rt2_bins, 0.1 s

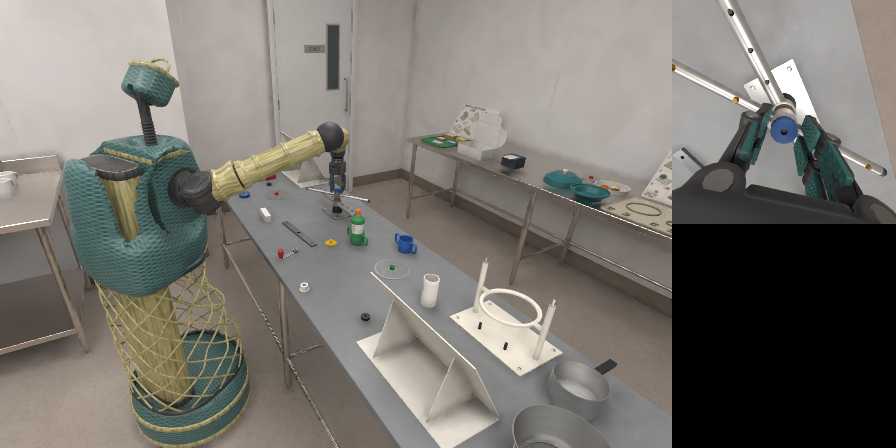R 851 -334 143, 0 0 -100, 29 -96 0, 40. Base. Camera -820 -1340 930, 76 46 -46, 52 -85 1

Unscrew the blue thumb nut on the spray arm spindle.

0 128 128 128 128 128 88 164 128 128 128
